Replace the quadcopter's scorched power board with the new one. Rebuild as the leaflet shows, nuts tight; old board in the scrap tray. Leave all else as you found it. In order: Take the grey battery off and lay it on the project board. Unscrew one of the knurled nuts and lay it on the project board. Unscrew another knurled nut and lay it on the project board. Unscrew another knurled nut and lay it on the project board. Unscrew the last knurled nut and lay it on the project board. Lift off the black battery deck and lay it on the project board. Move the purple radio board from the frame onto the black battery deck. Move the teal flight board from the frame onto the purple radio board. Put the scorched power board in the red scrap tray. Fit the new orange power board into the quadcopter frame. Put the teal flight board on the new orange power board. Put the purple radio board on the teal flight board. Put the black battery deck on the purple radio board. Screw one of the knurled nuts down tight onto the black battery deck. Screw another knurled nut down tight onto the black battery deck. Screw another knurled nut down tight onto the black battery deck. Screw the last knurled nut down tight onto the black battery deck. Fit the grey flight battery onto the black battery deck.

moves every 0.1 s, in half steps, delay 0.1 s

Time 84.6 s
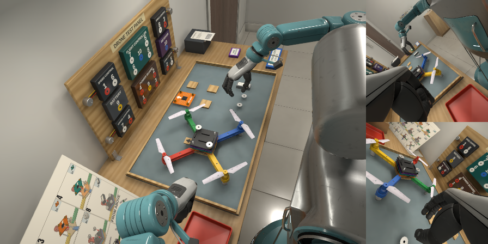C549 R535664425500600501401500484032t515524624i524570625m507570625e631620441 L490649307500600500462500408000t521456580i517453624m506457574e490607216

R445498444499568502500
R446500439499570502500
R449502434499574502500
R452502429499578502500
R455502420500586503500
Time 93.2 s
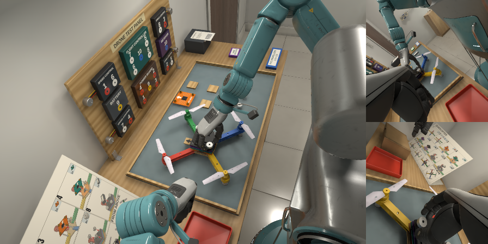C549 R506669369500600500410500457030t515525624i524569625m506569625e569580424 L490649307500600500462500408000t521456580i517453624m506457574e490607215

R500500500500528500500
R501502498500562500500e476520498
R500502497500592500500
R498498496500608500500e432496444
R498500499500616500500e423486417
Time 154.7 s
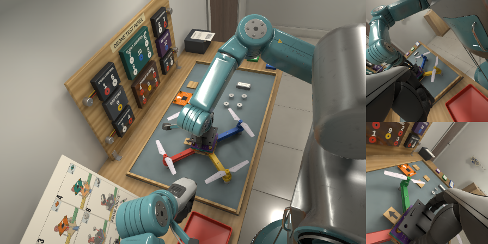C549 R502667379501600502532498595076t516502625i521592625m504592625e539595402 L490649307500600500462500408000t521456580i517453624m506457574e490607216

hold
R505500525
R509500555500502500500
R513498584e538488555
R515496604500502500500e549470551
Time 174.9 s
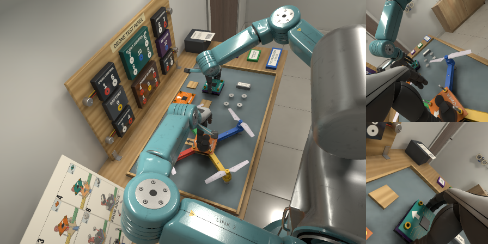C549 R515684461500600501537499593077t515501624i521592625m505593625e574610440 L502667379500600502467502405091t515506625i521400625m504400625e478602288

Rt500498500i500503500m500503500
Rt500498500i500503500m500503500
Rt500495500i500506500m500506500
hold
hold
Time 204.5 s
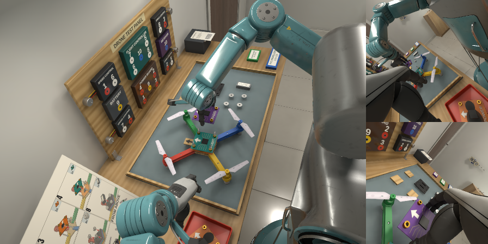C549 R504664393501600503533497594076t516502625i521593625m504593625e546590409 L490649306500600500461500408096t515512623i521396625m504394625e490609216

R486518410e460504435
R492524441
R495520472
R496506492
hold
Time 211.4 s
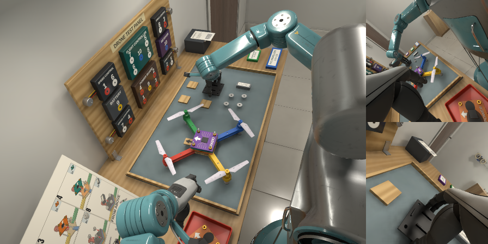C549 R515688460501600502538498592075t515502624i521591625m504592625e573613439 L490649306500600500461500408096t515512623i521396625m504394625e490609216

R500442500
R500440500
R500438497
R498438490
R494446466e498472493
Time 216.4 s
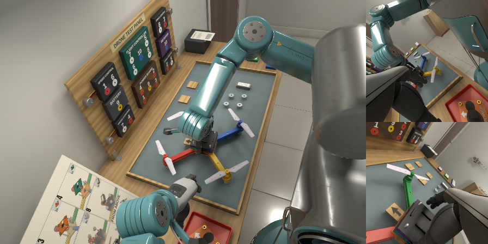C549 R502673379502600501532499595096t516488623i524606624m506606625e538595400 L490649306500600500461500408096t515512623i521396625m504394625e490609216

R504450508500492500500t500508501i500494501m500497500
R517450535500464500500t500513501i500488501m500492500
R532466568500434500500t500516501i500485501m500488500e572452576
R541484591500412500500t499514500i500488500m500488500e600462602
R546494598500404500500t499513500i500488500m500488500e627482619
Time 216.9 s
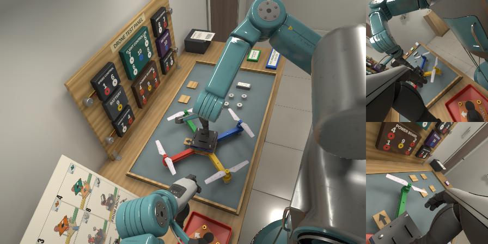C549 R508664392501600501489499599075t516504624i524591625m506595625e553585415 L490649306500600500461500408096t515512623i521396625m504394625e490610216

R548498598498404499500t500514500i500488500m500488500e653506623
R550500594500404500500t500515500i500488500m500488500e676528611
R543500586500412500500t500512500i500488500m500488500
R538500579500420500500t500503500i500495500m500488500
R536500575500426500500t500501500i500495500m500493500
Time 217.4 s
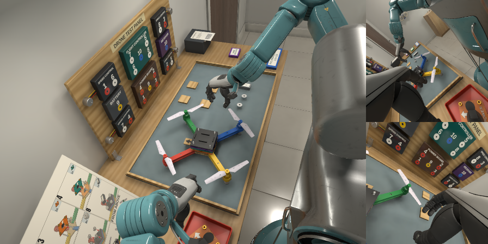C549 R520663416500600501418500558040t515521624i524574625m506577626e598594441 L490649306500600500461500408096t515512623i521396625m504394625e490610216

R535500571500432500500t500502500i500497500m500495500e632594519
R532500568501434498500t500501500i500498500m500499500e604590506
R532502568501434498500i500499500m500497500e574574499
R530506567501436498500t500502500i500498500e550552493
R531510565501436498500t501508499i500495499m500495499
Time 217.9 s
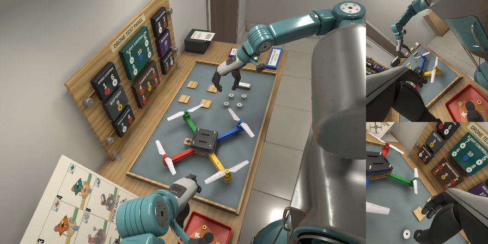C549 R528664434500600500400500500035t515522624i524571625m506572626e624615443 L490649306500600500461500408096t515512623i521396625m504394625e490610216

R530516561500436500500t500502500i500498500m500499500
R523546548500450500500t500499500i500501500
R514578533500468500500
R507576516501482498500
R502554504
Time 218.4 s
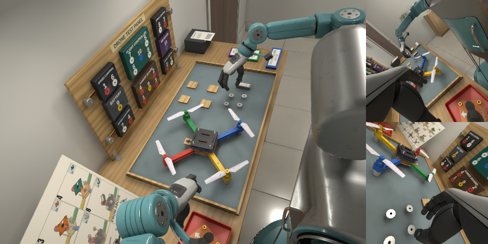C549 R534677445500600500407500462033t515523624i524570625m506570625e624618443 L490649306500600500461500408096t515512623i521396625m504394625e490610216

R501528498
hold
hold
hold
R498514499500500503500t500501500m500499500
R498528499t500505499i500498499m500497499
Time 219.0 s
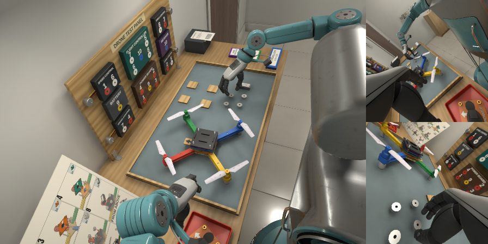C549 R534681445500600500408500462033t515523624i524570625m506570625e623619443 L490649306500600500461500408096t515512623i521396625m504394625e490610216

R500532500t500502500i500498500m500498500
R500526500t500502500i500499500
R500514500t500505499i500497500m500497499
Rt500499500i500501500m500499500
Rt500504499i500498499m500498499
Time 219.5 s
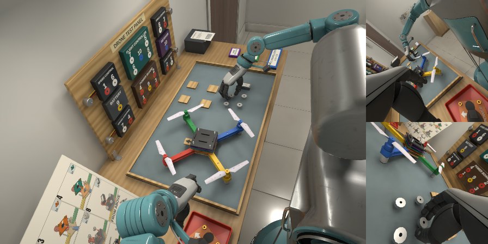C549 R534687445499600500408499462025t515527624i524568625m506567625e622619444 L490649306500600500461500408096t515512623i521396625m504394625e490610216

Rt500499501i500499501m500499501
Rt500502501i500497501m500496501
Rt500502501i500497501
Rt500504500i500494500m500495500
Rt500505500i500494500
Rt500502499i500497499m500498499
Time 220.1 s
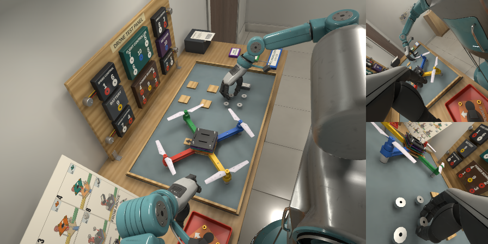C549 R534687445499600500408499462017t515530624i524563626m506562626e622619444 L490649306500600500461500408096t515512623i521396625m504394625e490610216

Rt500506498i499497498m500496498
Rt501510497i499496498m500495498
Rt501511497
hold
Ri499495498m500495498
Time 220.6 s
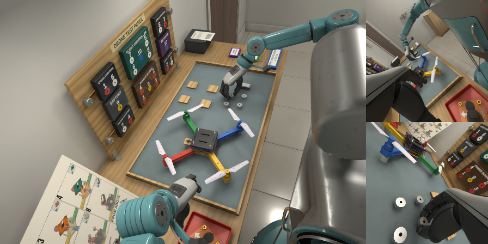C549 R534687445499600500408499462014t516532624i524562625m506561625e622619444 L490649306500600500461500408096t515512623i521396625m504394625e490610216

hold
Ri499494499
R500496500t500510497
R500474500
R500448500
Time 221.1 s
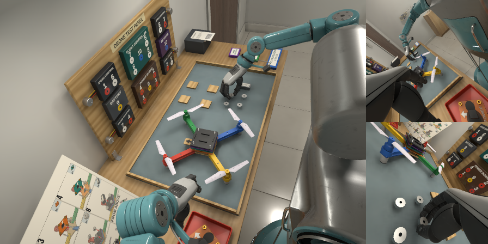C549 R534687445499600500408500462014t516532624i524562625m506561625e622619444 L490649306500600500461500408096t515512623i521396625m504394625e490610216

R500428500
R500418497500498500500
R492416488500484500500
R482424472498466499500
R466450451500438497500
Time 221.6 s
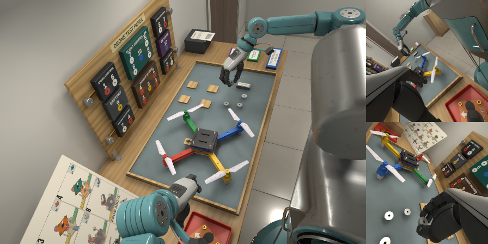C549 R532664442499600500413499451014t515532624i524562626m506561625e621616444 L490649306500600500461500408096t515512623i521396625m504394625e490610216

R456478432501412498500
R448494422500400500500
R447500420500398500500e366472495
R447502420500398500500e361482483
R449500421500398500500e359490469
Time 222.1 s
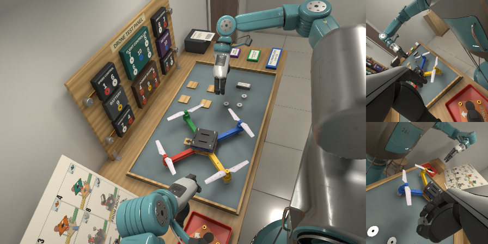C549 R520661424500600501475500403014t515532624i524562626m506561625e597609445 L490649307500600500461500408096t515512623i521396625m504394625e490609216

R448502422500398500500e357496453
R446500421500398500500e364492436
R450500419500398500500
R449500421502398501500
R449502424502402501500e395502401
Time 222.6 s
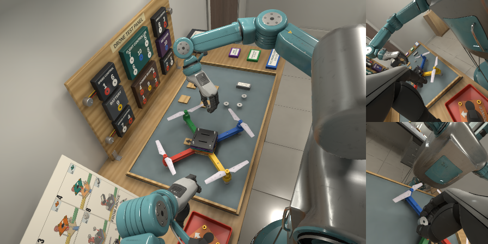C549 R506661403500600500565500424014t515532624i524562626m506561625e559607431 L490649306500600500461500408096t515512623i521396625m504394625e490609216

R454506427503410500500e408502397
R465514445503430500500e437508419
R478522464500454500500e463514448
R490518484499478502500e482510477
Re497498495
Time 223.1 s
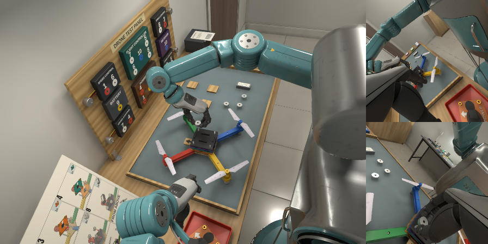C549 R497665388500600500598500478014t515532624i524562626m506561625e538610409 L490649306500600500461500408096t515512623i521396625m504394625e490609216

hold
hold
R502508501
R503514503501502498500
R503516503
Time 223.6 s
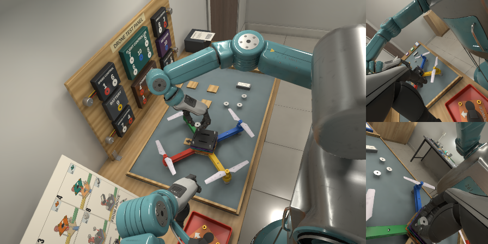C549 R497666388499600500598501478014t515532624i524562626m506561625e538610408 L490649306500600500461500408096t515512623i521396625m504394625e490609216

R500514500
R500512500
R500512500500508500500
R500508500500548500500
R500504500500592500500e536504551
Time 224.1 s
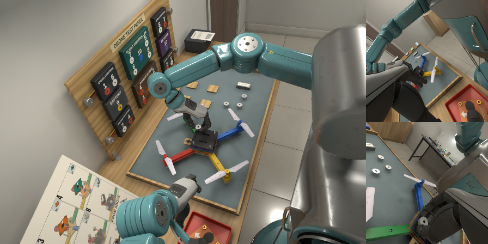C549 R497669388500600501593500464014t515532624i524562626m506560625e539613410 L490649306500600500461500408096t515512623i521396625m504394625e490609216

R500504503499616502500
R500502503499620502500e567494582
R502502501500620500500
R502502501500622500500e592482577
R500502503499622502500
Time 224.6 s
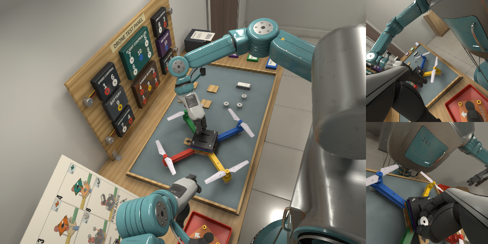C549 R497669389500600502512502401014t515532624i524561626m506561625e557610430 L490649306500600500461500408096t515512623i521396625m504394625e490610216

R502502501499618502500e588458548
R500502500499608502500
R500502500499596502500
R500502500499582502500e529424487
R500502500499560502500
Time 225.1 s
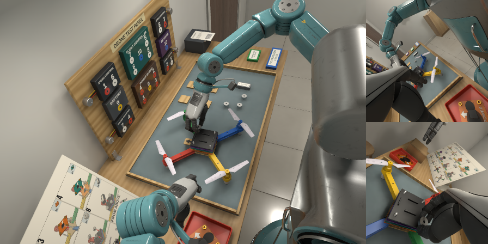C549 R497670389500600501426501432014t515532624i524562626m506561625e573595435 L490649306500600500461500408096t515512623i521396625m504394625e490609216

R500502500499542502500e494426461
R500502500500536500500
R500502500500534500500e484436450
R502502501500534500500e490464468
R503502500501534498500e496486486
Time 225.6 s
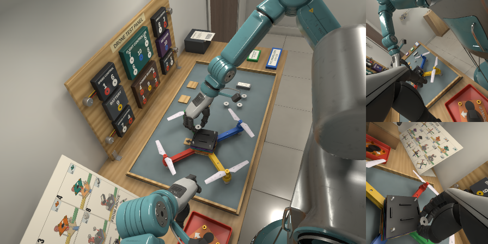C549 R497670388500600500408500462014t515532624i524561625m506560625e571579425 L490649306500600500461500408096t515512623i521396625m504394625e490609216

R501504498500542497500e501514511
R501504498500560500500e502554538
R500502500500576500500t503510498i499495498e489564535
R499502502500590500500
R500502500500606500500e437502460
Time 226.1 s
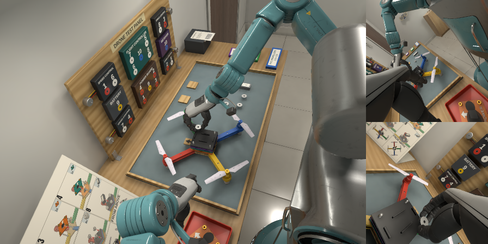C549 R497670388501600500401501511014t515532624i524561625m506561625e570586429 L490649307500600500461500408096t515512623i521396625m504394625e490609216

R498502499502616501500
R498502499502620501500e415496424
R500502500500620500500
R498502499501620498500e426534438
R498502499501622498500
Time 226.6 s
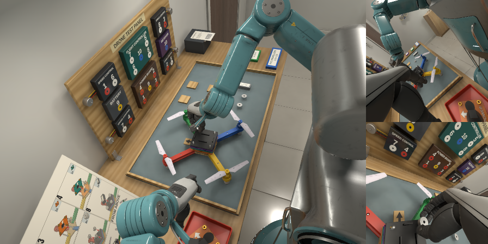C549 R497670388500600500472500596014t515531624i523561625m506560625e548589412 L490649306500600500461500408096t515512623i521396625m504394625e490609216

R500502500501622498500
R501502498501600498500t501506498i500497499m500498499e462524455
R500502497501560498500t500501500i500499500m500499500
R501498498498504499500t500499500i500501500m500501500
R501496498498438499500t501498500i500502500m500501500 L500500500
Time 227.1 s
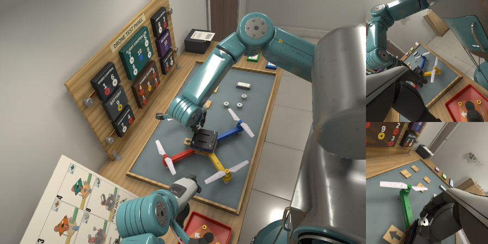C549 R497670388500600501540499592016t514531624i524562625m506561625e540594403 L490649306500600500461500408096t515512623i521396625m504394625e490609216

R501496498498394499500t501498500i500502500m500502500
R501494498498382499500t500497500i500503500m500503500e553486568
R500496500500380500500t500495500i500505500m500507500
R502498501500380500500i500505500
R503498500500380500500e584500578
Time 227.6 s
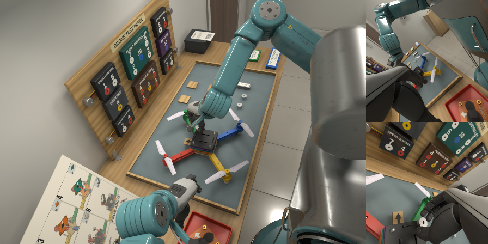C549 R497669388500600500437500578027t515526624i524567625m506568625e555591421 L490649306500600500461500408096t515512623i521396625m504394625e490610216

R502500501500380500500i500502500
R500502503500388500500e584512562
R500502503498402499500
R500500503498414499500
R499500504498422499500
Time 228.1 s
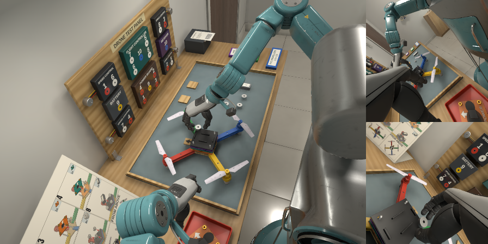C549 R498669388501600501400501491029t515525624i524569625m506569625e574593435 L490649306500600500461500408096t515512623i521396625m504394625e490610216

R497500503500430500500
R496500502499436502500e507536516
R497500500500436500500e505568525
R499500502500428500500e496590523
R500502500500420500500e478600510
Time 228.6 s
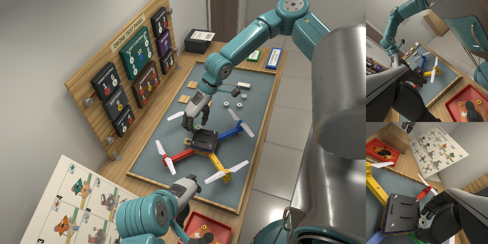C549 R497668389500600500425501434030t515525624i524569625m506570625e575606439 L490649306500600500461500408096t515512623i521396625m504394625e490609216

R502502501500414500500e463586495
R500502503500400500500
R497500500500386500500
R497500497500380500500
R497500497502378501500t500502500i500499500m500498500e404502428
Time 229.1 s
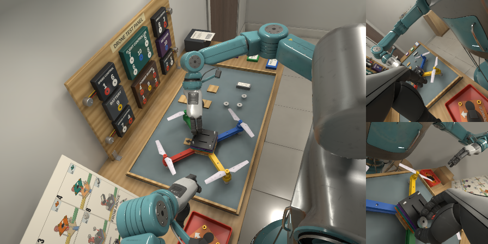C549 R497669389500600500511500401030t515525624i524569625m506570625e558621432 L490649306500600500461500408096t515512623i521396625m504394625e490609216

R498502499502378501500t500505500i500496500m500495500
R498502499503378500500e423486415
R498504499503380500500t500504500i500496500m500495500e433468415
R498502499504384501500t500504500i500496500m500495500e449458426
R499500502504424501500t500499500i500496500
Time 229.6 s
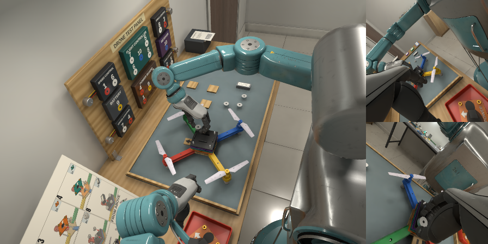C549 R497670388500600498594499466019t515530624i524564625m506563625e539617411 L490649306500600500461500408096t515512623i521396625m504394625e490609216

R497498503504470501500t500501500i500501500m500500499
Rt500504499i500499500m500499499
Rt501508498i499497499m500498499
R500500500t501509498m500496499
R500500500501506498500t500504499i499498499m500498499
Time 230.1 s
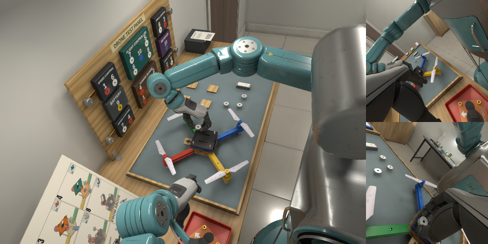C549 R497669388500600500598500478015t516532624i524563625m506562625e538615409 L490649306500600500461500408096t515512623i521396625m504394625e490609216

R502500501500544500500t500505499m500498499
R502500501502590501500i500498499e533502551
R502500501502614501500t501507498i500496499m500496499
R502500501500620500500t501508498i500496499e568498581
R502500501499620502500t502509497i499495499m500495498
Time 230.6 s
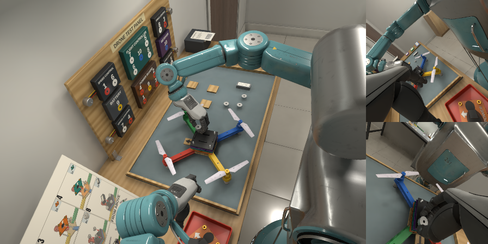C549 R497669389500600502564501423015t515532624i524563625m506561625e544616418 L490649306500600500461500408096t515512623i521396625m504394625e490610216

R502500501499620502500t502510497m500495498e591488579
R502500501499620502500
R502500501499618502500e593470554
R502500501499606502500
R503500500499592502500e557452519
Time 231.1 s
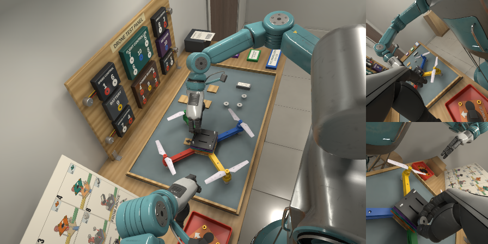C549 R497669389501600501461502408014t515533624i524563625m506561625e567612436 L490649306500600500461500408096t515512623i521396625m504394625e490610216

R501500498499582502500e537434502
R501500498500572503500
R501500498499562502500
R501500498500558500500e500464487
R501500498500560500500e498498499
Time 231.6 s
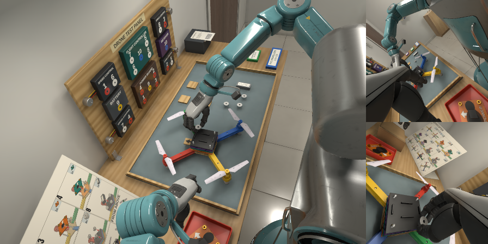C549 R497670389500600501409501459014t515533624i524562625m506561625e575595436 L490649306500600500461500408096t515512623i521396625m504394625e490609216

R503500497500570500500e492534509 Le498500499
R501500498500582500500e478554508
R498500499500592500500
R498500499500606500500
R497500500500616500500
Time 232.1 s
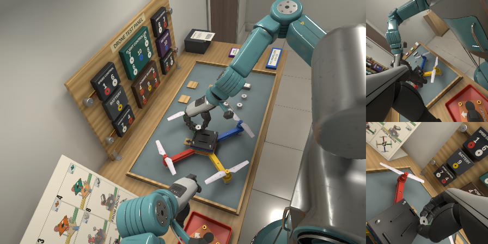C549 R498670388501600500406501535014t515533624i524562625m506561625e566602434 L490649306500600500461500408096t515512623i521396625m504394625e490609216

R497500500502620501500e407490430
R498500499502622501500e412484421
R498500499503622500500
R497500500501620498500e435494422
R500500500501620498500e445496425
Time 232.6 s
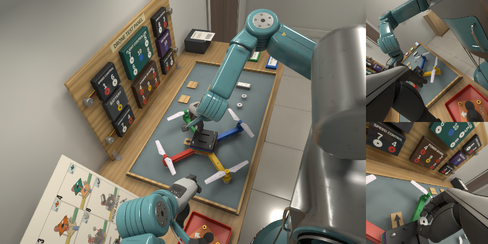C549 R497670388500600500489500599014t515532624i524562625m506560624e545600415 L490649306500600500461500408096t515512623i521396625m504394625e490609216

R500500500501608498500t502507498i500497499m500497499e459496437
R501498498501568498500t500502500i500499500m500499500
R501496498500516500500t499499500i500501500m500501500
R501496498498450499500t500498500m500501500e519480518
R501496498498402499500t500498500i499502500m500502500
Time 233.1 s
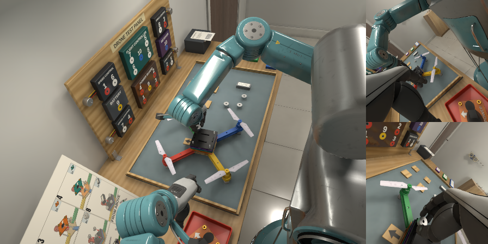C549 R497669388500600500526500597017t515531624i524564625m506562625e541598408 L490649306500600500461500408096t515512623i521396625m504394625e490609216

R503496500500384500500t500497500i500502500m500503500e550466552
R502498501500380500500t500495500i500505500m500506500
R500498500500380500500t500495500i500505500m500506500
R502498501498382499500i500503500e581500575
R502500501498382499500e589502572
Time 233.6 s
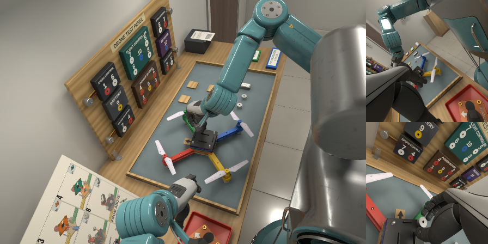C549 R497669388500600501433500574028t515526624i524569625m506568625e554594421 L490649306500600500461500408096t515512623i521396625m504394625e490609216

R502500501500384500500
R502500501500398500500
R500500503498410499500t500499500e553498526
R500502503498418499500
R497500503497428500500
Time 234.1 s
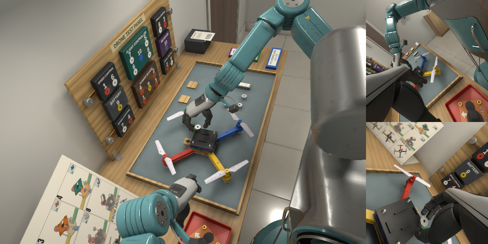C549 R498669388501600501402501480030t515525624i524569625m506569625e575595436 L490649306500600500461500408096t515512623i521396625m504394625e490610216

R496498502499434502500e511530517
R496498502500434500500e505560522
R499502502500428500500e493588520
R499504502500420500500e484600513
R499502502500414500500e464592496
